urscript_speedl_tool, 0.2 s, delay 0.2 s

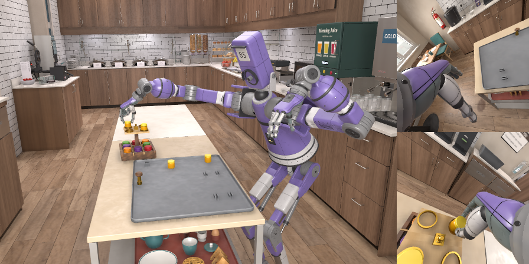R -405 445 1856, -1 100 0, -100 -1 -1, 18, tips 15 24 124, 15 68 125, 7 45 63, -10 43 56. L 298 332 1195, 0 100 0, 83 0 56, 96, tips 15 12 123, 21 -106 124, 4 -106 125, -13 -107 122. Base. Camera 632, 0 27 96, 100 2 0

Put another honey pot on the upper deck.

speedl(in_tool([0.000, 0.000, 0.000, 0.00, 0.00, 0.00]), a=5) # right
rq_move(196) # right
set_thumb([0.000, -0.010, 0.001]) # right
set_index([-0.001, 0.014, 0.001]) # right
set_middle([0.000, 0.000, 0.000]) # right
set_ring([0.000, 0.000, 0.000]) # right
speedl(in_tool([0.000, 0.000, 0.000, 0.00, 0.00, 0.00]), a=5) # left
rq_move(0) # left
set_thumb([0.000, 0.000, 0.000]) # left
set_index([0.000, 0.000, 0.000]) # left
set_middle([0.000, 0.000, 0.000]) # left
set_ring([0.000, 0.000, 0.000]) # left
set_base([0.000, 0.000, 0.00])
